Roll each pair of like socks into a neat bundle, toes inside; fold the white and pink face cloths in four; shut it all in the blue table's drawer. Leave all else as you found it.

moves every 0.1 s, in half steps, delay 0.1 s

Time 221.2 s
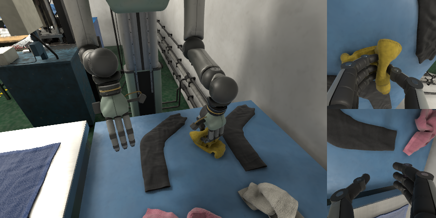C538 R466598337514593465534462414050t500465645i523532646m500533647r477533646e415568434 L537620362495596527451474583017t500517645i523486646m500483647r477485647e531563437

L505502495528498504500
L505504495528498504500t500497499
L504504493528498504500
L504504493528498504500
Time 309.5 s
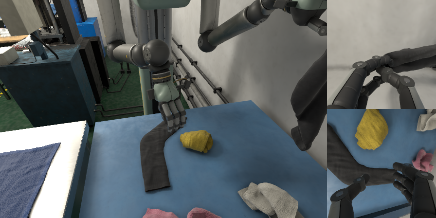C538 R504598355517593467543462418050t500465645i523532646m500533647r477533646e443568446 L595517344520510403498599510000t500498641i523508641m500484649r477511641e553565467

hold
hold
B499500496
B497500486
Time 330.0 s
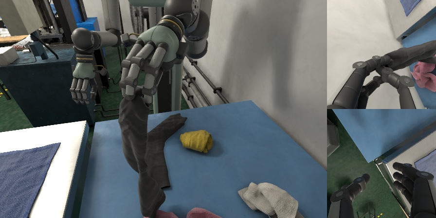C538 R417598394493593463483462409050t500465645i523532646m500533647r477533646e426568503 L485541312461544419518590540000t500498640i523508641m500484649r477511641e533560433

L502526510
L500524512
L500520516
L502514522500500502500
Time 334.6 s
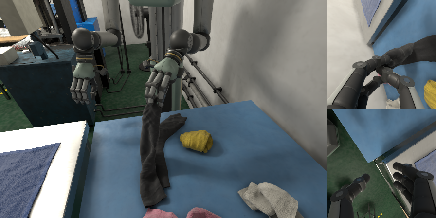C538 R417598394493593463483462409050t500465645i523532646m500533647r477533646e426568503 L489578358461557428526582551000t500497640i523508641m500484649r477511641e547567479

L504520516508502496500
L504520516508502494500
L502520516508500494500
L502522518508500496500
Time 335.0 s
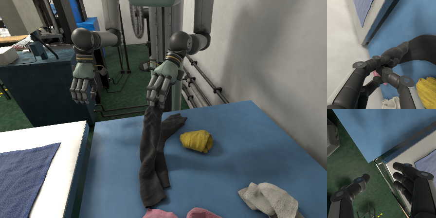C538 R417598394493593463483462409050t500465645i523532646m500533647r477533646e426568503 L490582361463563432530578556000t500497640i523508641m500484649r477511641e548567480

L502522518506500496500
L502520516506500496500
L502512510504500496500
hold
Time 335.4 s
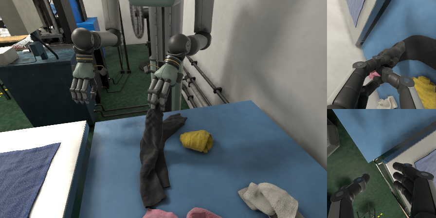C538 R417598394493593463483462409050t500465645i523532646m500533647r477533646e426568503 L490587363465567435532574559000t500497640i523508641m500484649r477511641e549567482

hold
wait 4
L500494510
L498488518
L498486520
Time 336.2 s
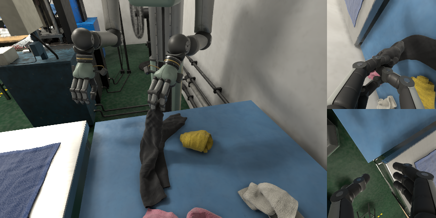C538 R417598393493593463483462409050t500465645i523532646m500533647r477533646e426568503 L490586365465567435532574559000t500497640i523508641m500484649r477511641e549567483

L498486520
L498488520
L498488520
L498492520502502500500
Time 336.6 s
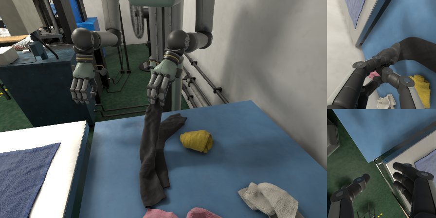C538 R417598394493593463483462409050t500465645i523532646m500533647r477533646e426568503 L490584369465567435532574559000t500497640i523508641m500484649r477511641e551566485

L498498522
L498502524502502500500
L500502524502502498500
L498500522502502498500
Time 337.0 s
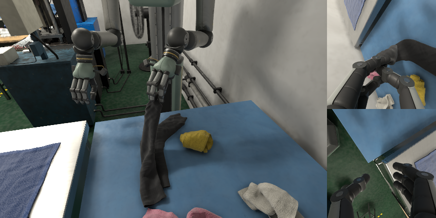C538 R417598394493593463483462409050t500465645i523532646m500533647r477533646e426568503 L489584373464568436533573560000t500497640i523508641m500484649r477511641e552565488

L498500522502502498500
L500502514
hold
L500498502
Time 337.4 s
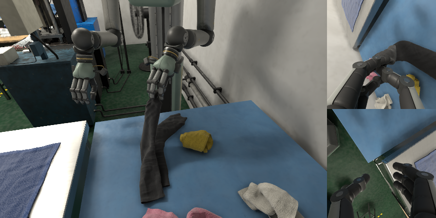C538 R417598394493593463483462409050t500465645i523532646m500533647r477533646e426568503 L489584376464569437535572560000t500497640i523508641m500484649r477511641e554565489

hold
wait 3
L504500510504500498500
L508502518506500496500
L508502520506502496500
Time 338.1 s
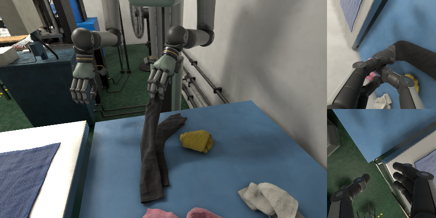C538 R417598394493593463483462409050t500465645i523532646m500533647r477533646e426568503 L490584378465571439536570562000t500497640i523508641m500484649r477511641e554565490

L508500520506502496500
L510500520506502496500
L510502520506502496500
L508504520506502496500
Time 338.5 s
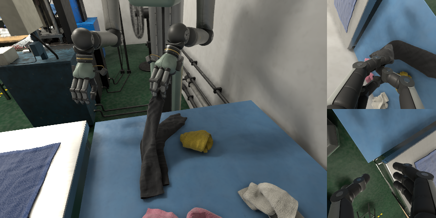C538 R417598394493593463483462409050t500465645i523532646m500533647r477533646e426568503 L492585382466575443539566564000t500497640i523508641m500484649r477511641e552564493

L508502520506502496500
L510502520506500496500
L508502518506500496500
L506500512
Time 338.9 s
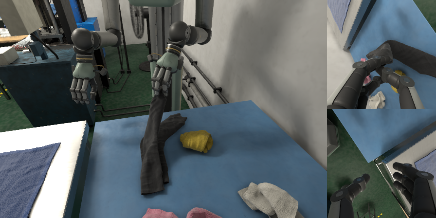C538 R417598394493593463483462409050t500465645i523532646m500533647r477533646e426568503 L494586386468578447541562567000t500497640i523508641m500484649r477511641e551564495

hold
hold
hold
hold
L498508500502502498500
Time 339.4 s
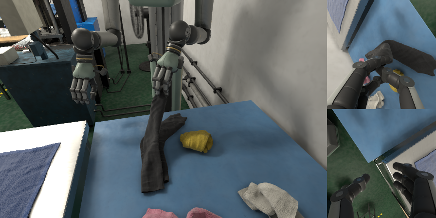C538 R417598394493593463483462409050t500465645i523532646m500533647r477533646e426568503 L494586386469579447541562567000t500497640i523508641m500484649r477511641e551564495

L494516500504502496500
L494518498504502494500
L494518498504502496500
L494518498504504496500
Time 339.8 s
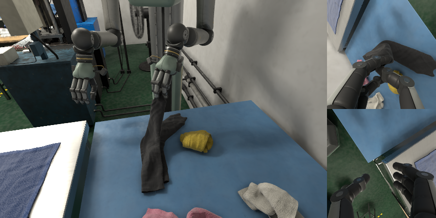C538 R417598394493593463483462409050t500465645i523532646m500533647r477533646e426568503 L493590385470581450544558568000t500497640i523508641m500484649r477511641e553565491

L494518500504504496500
L498516502502502496500
L504516506502502496500
L512514508504502494500
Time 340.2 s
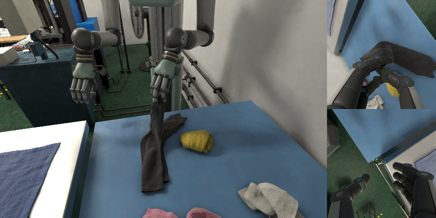C538 R417598394493593463483462409050t500465645i523532646m500533647r477533646e426568503 L492594385472583452548555568000t500497640i523508641m500484649r477511641e554565489

L512514510504502494500
L512514510502504494500
L512514512502504494500
L512514512504502494500
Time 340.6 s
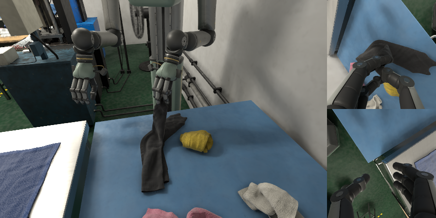C538 R417598394493593463483462409050t500465645i523532646m500533647r477533646e426568503 L495597387475586455552551569000t500497640i523508641m500484649r477511641e556565489

L512514510504502494500
L512514510504502494500
L512514510502504496500
L512514510502504496500
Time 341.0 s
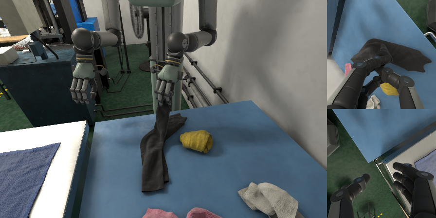C538 R417598394493593463483462409050t500465645i523532646m500533647r477533646e426568503 L498601389477588458555547569000t500497640i523508641m500484649r477511641e557564490

L512514510504502496500
L510514508504502496500
L510516508502502496500
L512516508502504494500
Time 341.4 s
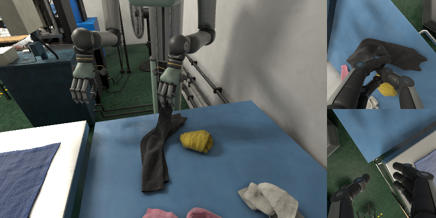C538 R417598394493593463483462409050t500465645i523532646m500533647r477533646e426568503 L500604391479589460558544569000t500497640i523508641m500484649r477511641e557564491

L512516508502504496500
L512516508502502496500
L512516508502502496500
L512514508502504496500
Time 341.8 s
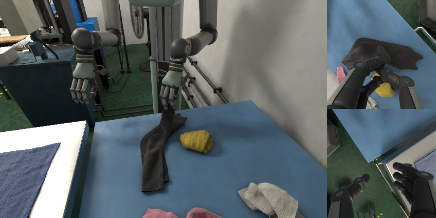C538 R417598394493593463483462409050t500465645i523532646m500533647r477533646e426568503 L503608392482591462561541568000t500497640i523508641m500484649r477511641e559563491

L510516508504504496500
L510516508
L510514508502502496500
L512514510502504496500
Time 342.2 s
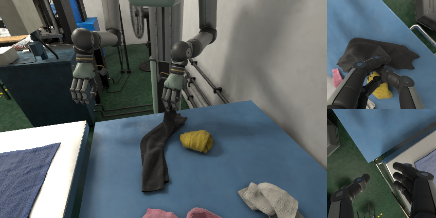C538 R417598394493593463483462409050t500465645i523532646m500533647r477533646e426568503 L505612393483592465563538568000t500497640i523508641m500484649r477511641e559563492

L512514508502504496500
L506510506
hold
hold
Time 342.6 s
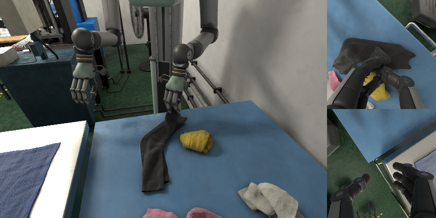C538 R417598394493593463483462409050t500465645i523532646m500533647r477533646e426568503 L506614394484593466565536567000t500497640i523508641m500484649r477511641e560563493

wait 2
L504506504504500498500
L508514508506502496500
L510516508506502496500
L510516508506502496500
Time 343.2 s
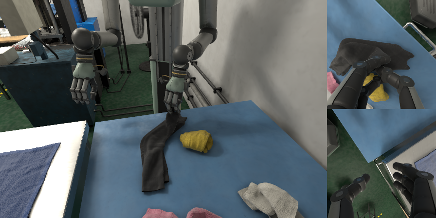C538 R417598394493593463483462409050t500465645i523532646m500533647r477533646e426568503 L508616395486594469566533568000t500497640i523508641m500484649r477511641e558563493

L510518508506502496500
L512518508506502496500
L510518508508504496500
L508518508508504494500
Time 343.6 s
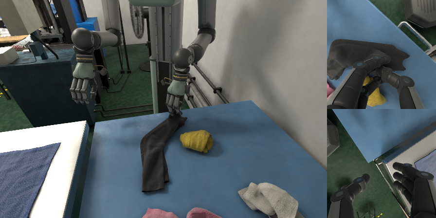C538 R417598394493593463483462409050t500465645i523532646m500533647r477533646e426568503 L510620396488596473568527568000t500497640i523508641m500484649r477511641e554564493

L506518506508502494500
L506518506510504494500
L504518504510504494500
L504518506510504494500
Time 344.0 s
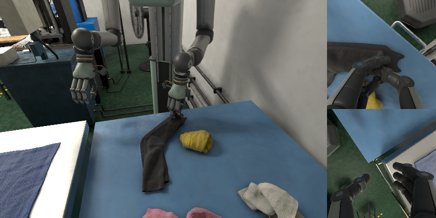C538 R417598394493593463483462409050t500465645i523532646m500533647r477533646e426568503 L511625397491598480571520567000t500497640i523508641m500484649r477511641e552565490

L502510504
hold
hold
L498498498514498494500t500489493
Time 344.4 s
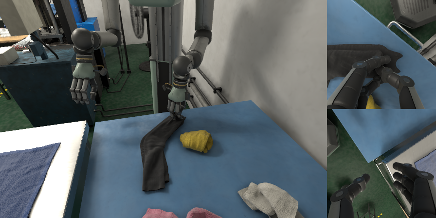C538 R417598394493593463483462409050t500465645i523532646m500533647r477533646e426568503 L512627398493598484572516567000t500497640i523508641m500484649r477511641e551565489

L494496496528498488500t500498497i500492502m500515493r500492502
L490492492532498486500t500515503i500484504m500502496r500478505
L490492494532498486500t500524505i500471505m500493497r500474505
L496494498522498490500t500528506i500476504m500491498r500472504
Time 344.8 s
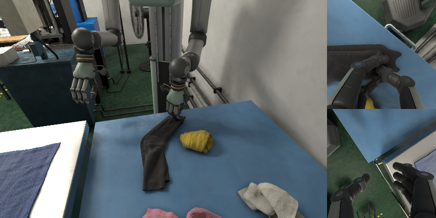C538 R417598394493593463483462409050t500465645i523532646m500533647r477533646e426568503 L510626397501600503572497569000t500501640i523499643m500485648r477500644e539568478

L502496504t500523504i500482503m500490500r500481502
L506496508t500513502i500490501m500495500
L506496508496500502500t500505500m500499500
L504500508494500502500
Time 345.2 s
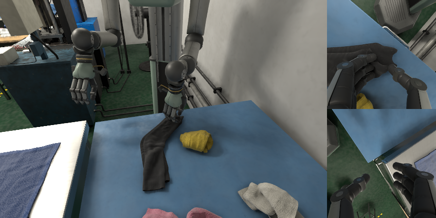C538 R417598394493593463483462409050t500465645i523532646m500533647r477533646e426568503 L511625397504599509571491570032t500525645i523478647m500476647r477477647e538568477

L504500506492500504500i500499500
L506500506488500506500
L506502508488500506500
L506504508490500504500
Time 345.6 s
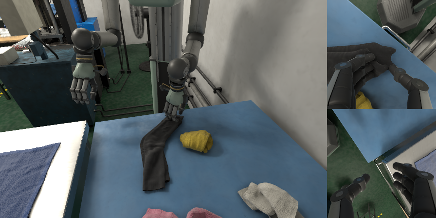C538 R417598393493593463483462409050t500465645i523532646m500533647r477533646e426568503 L512626399501600502571498570032t500525645i523476647m500476647r477476647e541567483

L504506506492500504500
L504506506486500506500
L502504504480500508500
L502502504486500506500
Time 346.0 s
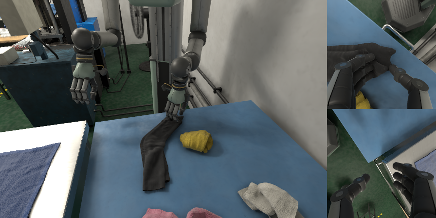C538 R417598394493593463483462409050t500465645i523532646m500533647r477533646e426568503 L512627399497600493571507570032t500525645i523476647m500476647r477476647e547566488

hold
hold
hold
hold
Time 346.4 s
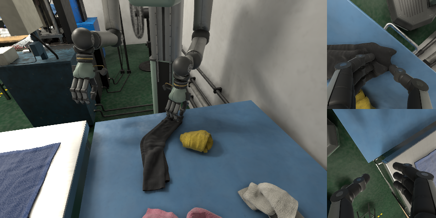C538 R417598394493593463483462409050t500465645i523532646m500533647r477533646e426568503 L512627399495599489571511569032t500525645i523476647m500476647r477476647e548566489

hold
L496498506498500502500
L492498510498500504500
L490498510
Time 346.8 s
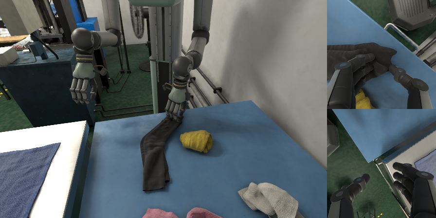C538 R417598394493593463483462409050t500465645i523532646m500533647r477533646e426568503 L512627400494599488571512569032t500525645i523476647m500476647r477476647e548565490

L490498510500500502500
L494504506500500502500
L498508504
L502506502
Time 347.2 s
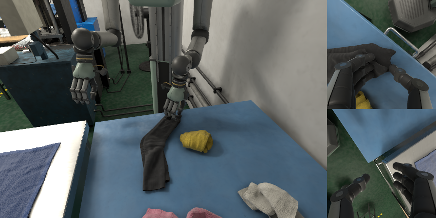C538 R417598394493593463483462409050t500465645i523532646m500533647r477533646e426568503 L510628401492599488571514569032t500525645i523476647m500476647r477476647e548565491

L502502502
hold
Lt500501501
Lt500500501i500502500m500502500r500502500
Lt500496501i500505500m500505500r500506500
L500502500498500502500
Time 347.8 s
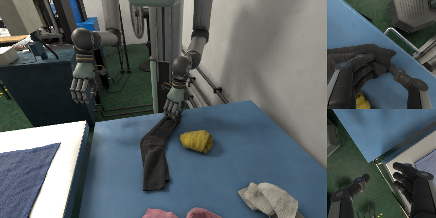C538 R417598394493593463483462409050t500465645i523532646m500533647r477533646e426568503 L510628401492599488571514569029t500524645i523478647m500477647r477478647e548565491

L498502500t500495500i500505500m500505500r500506500
L498502500496500502500t500495500i500505500m500505500r500506500
L498502500t500495500i500505500m500505500r500506500
L498500500496500502500t500496500i500505500m500505500r500506500
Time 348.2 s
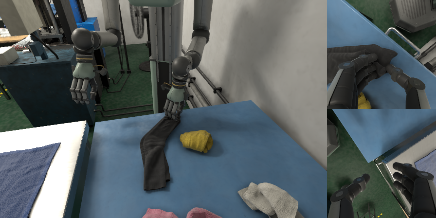C538 R417598394493593463483462409050t500465645i523532646m500533647r477533646e426568503 L510628401491599486571516569018t500518645i523483647m500483647r477485647e549565491

L498500500496500504500t500496501i500505500m500505500r500506500
L498500500494500504500t500496501i500505500m500505500
L498500500494500504500t500496501i500504500m500505500
L500500500494500504500t500495498i500503499m500504499r500504499
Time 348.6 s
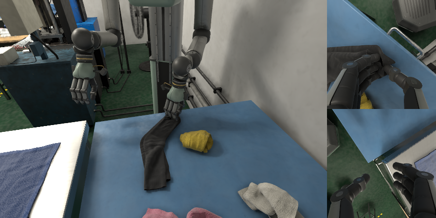C538 R417598394493593463483462409050t500465645i523532646m500533647r477533646e426568503 L509628400489598483570520568009t500514645i523489647m500487647r477490647e550565493

L500500500494500504500t500487494i500508497m500508497r500509497
L500500502494500504500t500482491i500510496m500511495r500511495
Lt500488495i500507498m500508497r500508497
Lt500493497i500502500m500507498r500503499
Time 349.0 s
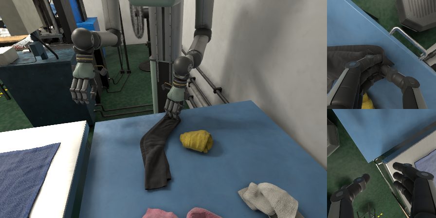C538 R417598394493593463483462409050t500465645i523532646m500533647r477533646e426568503 L509628400486597479570524567000t500507643i523497644m500489646r477498644e552564494

Lt500496498i500499501m500507498r500500501
Lt500498499i500498501m500506498r500498501
Lt500499500i500498501m500505499r500498501
Lt500501501i500497501m500504499r500498501
Lt500501501r500498501
Lt500501501m500503499
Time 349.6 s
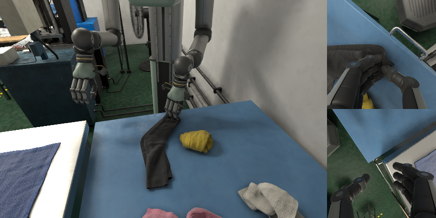C538 R417598394493593463483462409050t500465645i523532646m500533647r477533646e426568503 L509628400486597479570524567002t500508644i523494645m500489647r477497645e552564494

Li500498501
Lt500501501r500499501
Lt500501500
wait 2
Lt500498499i500501500m500504499r500501499
Lt500490495i500505498m500508497r500505497
Lt500482491i500509496m500512495r500510495
Lt500479488i500510495m500514494r500511495
hold
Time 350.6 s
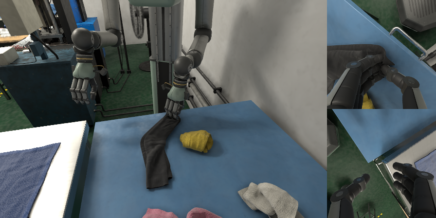C538 R417598394493593463483462409050t500465645i523532646m500533647r477533646e426568503 L509628400486597479570524568000t500507643i523498644m500489647r477500643e552564494

hold
Lt500483490r500502499
hold
Li500501500
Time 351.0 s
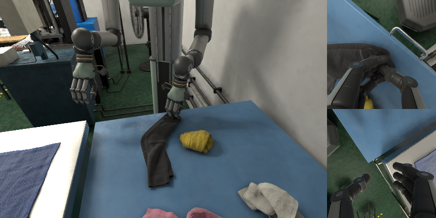C538 R417598394493593463483462409050t500465645i523532646m500533647r477533646e426568503 L509628400486597479570524568000t500504642i523503641m500487647r477506641e552564494

hold
Lm500518493
L500498500502500498500
L498492498506500496500i500501500r500501500
L496486498510500494500
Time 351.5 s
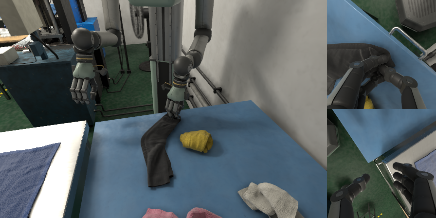C538 R417598394493593463483462409050t500465645i523532646m500533647r477533646e426568503 L509628400488598482570522568000t500504642i523504641m500487647r477506641e550564493

L496484498510500494500
L496484498512500492500
L494484496514500490500t500484491
L492484494514500490500
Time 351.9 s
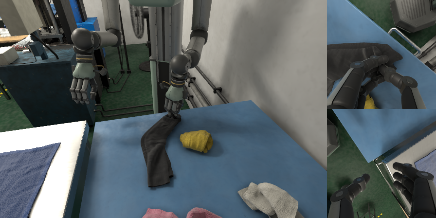C538 R417598394493593463483462409050t500465645i523532646m500533647r477533646e426568503 L508625399494599490571511570000t500503642i523504641m500487648r477506641e544566488

L494484494516500490500
L494484494516500490500r500501500
L494484494516500490500i500501500m500519493
L494488496514500490500t500484490
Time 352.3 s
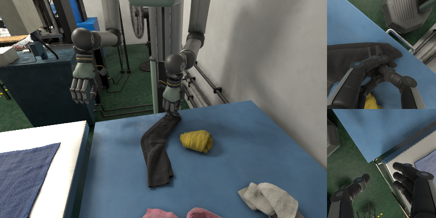C538 R417598394493593463483462409050t500465645i523532646m500533647r477533646e426568503 L507622398501600502571498570000t500503642i523505641m500487648r477507641e538567480

L496492498508500494500
Lt500484490m500520492r500501499
hold
Lt500485491
hold
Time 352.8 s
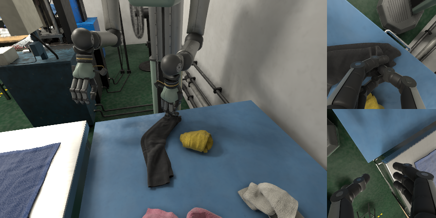C538 R417598394493593463483462409050t500465645i523532646m500533647r477533646e426568503 L506621397504600506571493570000t500501641i523505641m500486648r477508641e537568477

hold
L502502500
hold
Li500501500m500521492
L500498502
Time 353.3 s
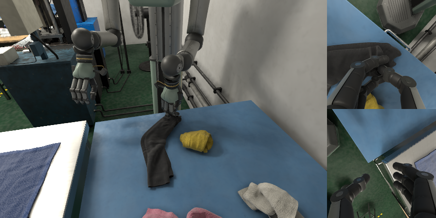C538 R417598394493593463483462409050t500465645i523532646m500533647r477533646e426568503 L506621397504600506571493570000t500501641i523506641m500485649r477508641e537568477

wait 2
L496500498504500498500r500501500
L492502494510500496500
L490502490514500492500m500522491
L490502488516500492500
